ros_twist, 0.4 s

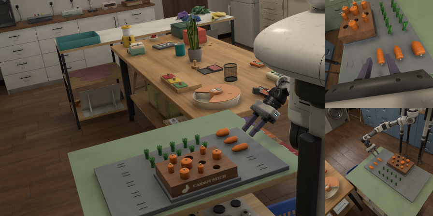R 707 -197 94, 14 75 -65, 98 -18 1, 40. Base. Camera -287 671 784, 82 -42 -39, -50 -86 -12

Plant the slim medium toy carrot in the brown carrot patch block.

twist: {linear: {x: 0.007, y: 0.033, z: -0.087}, angular: {x: 0.00, y: 0.00, z: 0.00}}
gripper: {position: 0.040}
cmd_vel: {linear: {x: 0.000, y: 0.000}, angular: {z: 0.000}}
